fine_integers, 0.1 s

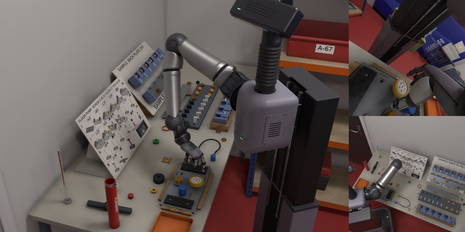R 214 -177 95, 0 -1 -100, -59 81 -1, 48, tips 12 -2 105, 12 81 105, 5 37 62, -8 34 55. Base. Camera 654 1021 1126, -24 -81 -53, -96 28 0
21441,-17673,9475,-9716,29856,-152,4779,1237,-162,10457,1249,8082,10512,538,3674,6248,-824,3384,5528,0,0,0

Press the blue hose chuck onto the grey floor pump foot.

21447,-17694,9463,-9714,29855,-150,4921,1227,-251,10457,1352,8185,10511,489,3725,6754,-822,3384,5539,-17,10,3
